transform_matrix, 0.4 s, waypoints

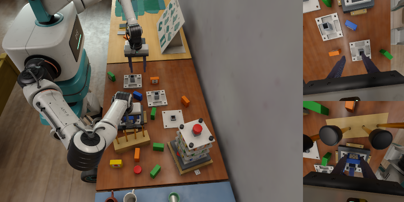R 317 -164 65, 0 25 -97, -100 1 0, 51. L 380 150 109, 0 0 -100, -100 4 0, 65. Base. Camera 391 -721 931, 5 61 -79, 100 -9 -1
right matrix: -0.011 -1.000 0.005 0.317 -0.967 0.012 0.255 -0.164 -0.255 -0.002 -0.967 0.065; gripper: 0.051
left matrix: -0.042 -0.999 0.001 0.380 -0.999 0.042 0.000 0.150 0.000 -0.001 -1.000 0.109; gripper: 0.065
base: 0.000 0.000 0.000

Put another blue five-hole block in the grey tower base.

right matrix: -0.003 -1.000 0.002 0.317 -0.969 0.004 0.246 -0.164 -0.246 -0.002 -0.969 0.062; gripper: 0.065
left matrix: -0.035 -0.999 -0.002 0.380 -0.999 0.035 -0.004 0.150 0.004 0.002 -1.000 0.109
